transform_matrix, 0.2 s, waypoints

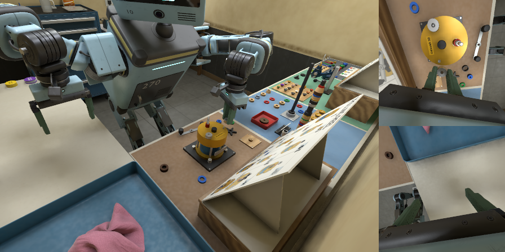R 295 -439 211, 0 0 -100, 0 -100 0, 110. L 509 23 148, -1 0 -100, -93 35 1, 23. Base. Camera 862 -513 577, -57 55 -61, 66 75 6
right matrix: 1.000 -0.001 0.000 0.295 -0.001 -1.000 0.000 -0.439 0.000 0.000 -1.000 0.211; gripper: 0.110
left matrix: -0.355 -0.935 -0.007 0.509 -0.935 0.355 0.001 0.023 0.002 0.006 -1.000 0.148; gripper: 0.023
base: 0.000 0.000 0.000

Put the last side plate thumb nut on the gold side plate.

right matrix: 1.000 -0.001 0.001 0.295 -0.001 -1.000 0.000 -0.439 0.001 0.000 -1.000 0.211
left matrix: -0.189 -0.982 -0.003 0.513 -0.982 0.189 -0.003 0.004 0.003 0.002 -1.000 0.140; gripper: 0.013
base: -0.001 0.000 0.000
